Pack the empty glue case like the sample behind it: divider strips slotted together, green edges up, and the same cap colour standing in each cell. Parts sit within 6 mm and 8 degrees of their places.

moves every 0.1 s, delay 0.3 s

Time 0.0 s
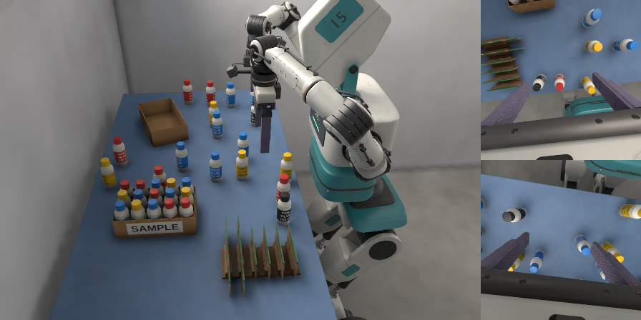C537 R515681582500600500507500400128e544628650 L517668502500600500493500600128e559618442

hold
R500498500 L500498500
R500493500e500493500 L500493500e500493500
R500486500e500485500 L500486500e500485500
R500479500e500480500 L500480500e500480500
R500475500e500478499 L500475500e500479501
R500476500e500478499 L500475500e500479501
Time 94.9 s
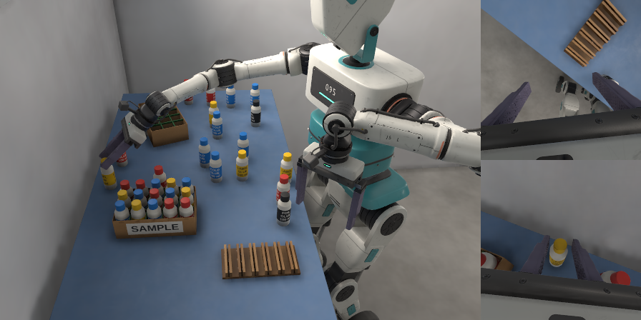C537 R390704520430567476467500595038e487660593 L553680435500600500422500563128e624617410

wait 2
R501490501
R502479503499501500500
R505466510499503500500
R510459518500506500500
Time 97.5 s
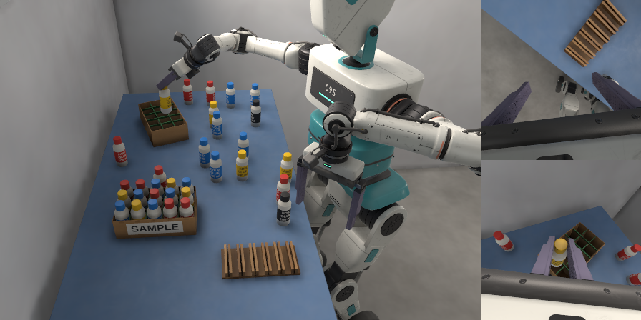C537 R431671592433567532544501590026e501648638 L553680435500600500422500563128e624618410

R499516501
R499525500
R500529500500500499500
R500525501
R500519501e502501502
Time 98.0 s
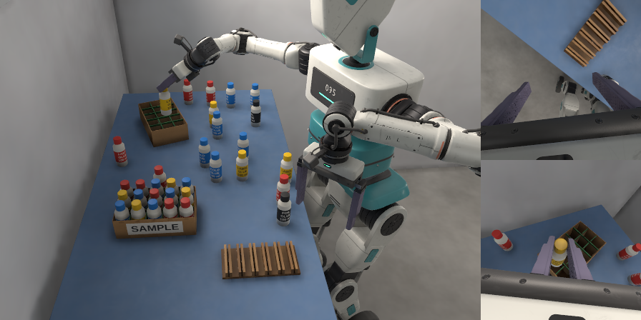C537 R430675592433567532544501590026e502649638 L553680435500600500422500563128e624618410

R500514500
R500513499
R501519500
R500525500
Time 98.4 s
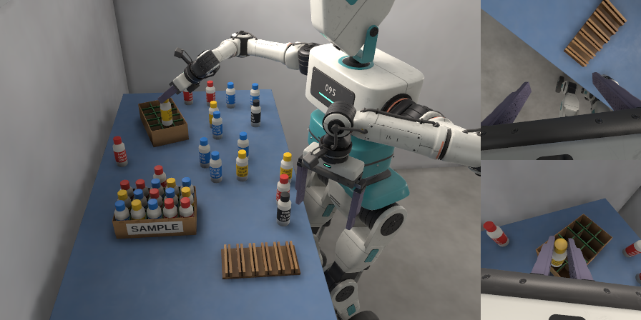C537 R430686592434567532544500590026e503651639 L553680435500600500422500563128e624618410

R500526500
R501526499
R500520500
R500513500500500500510
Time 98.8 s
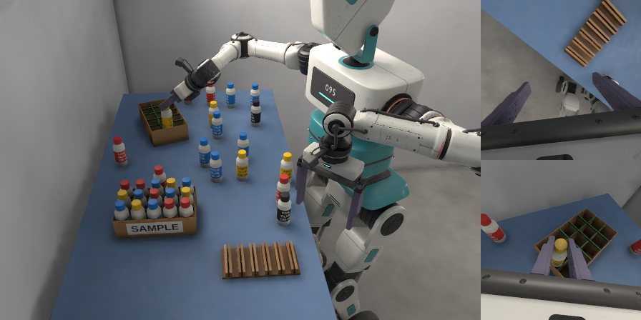C537 R430694592433567532544500590026e503653640 L553680435500600500422500563128e624618410

R500505500500500500507
hold
hold
hold
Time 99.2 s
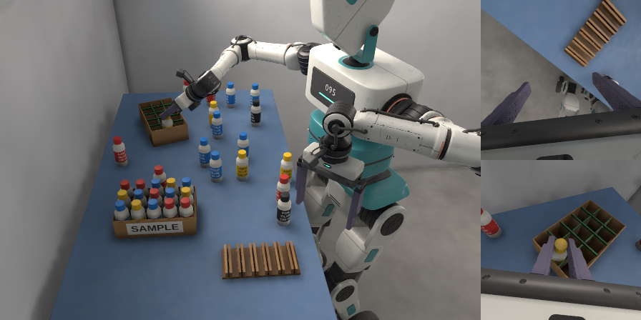C537 R430703592433567532544500590026e504656640 L553680435500600500422500563128e624618410

hold
hold
hold
R500492500
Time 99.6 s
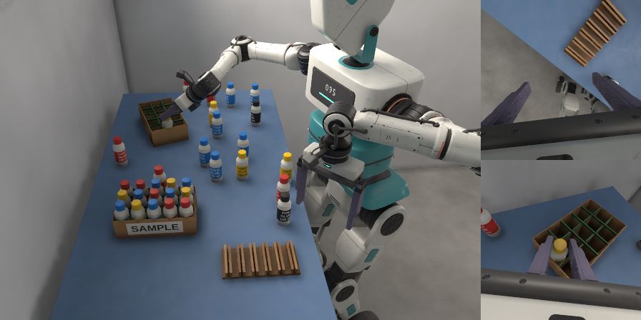C537 R430703592433567532544500590033e504656640 L553680435500600500422500563128e624618410

R499483499500500500513
R494478493500499499500
R485478484500497499500
R475486474500495498500
R467495466499494497500e481498472
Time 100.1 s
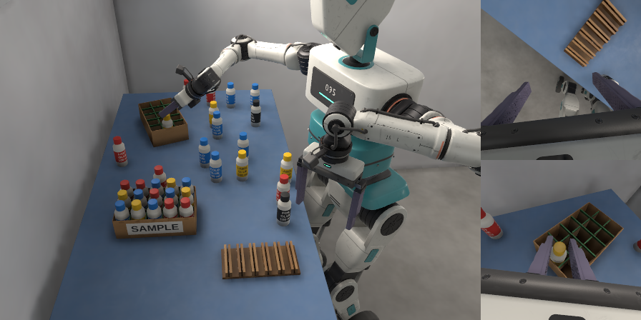C537 R430698592433567532544500590033e504655640 L553680435500600500422500563128e624618410

R464500463498493496500
R464500462499492497500
R464501462499492497500
R464500463498493497500
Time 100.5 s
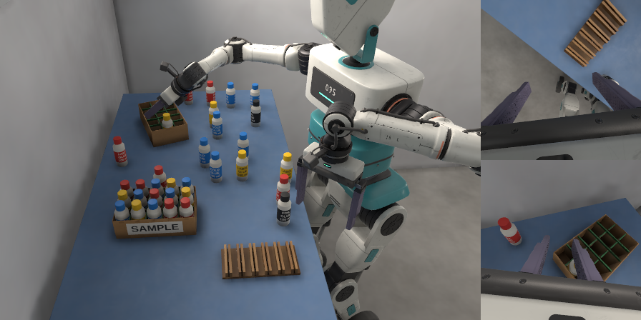C537 R418694580434570527537499593046e497654630 L553680435500600500422500563128e624618410

R466500464498493497500
R469500466499493498500
R475500474499494499500
R483500483499496500500
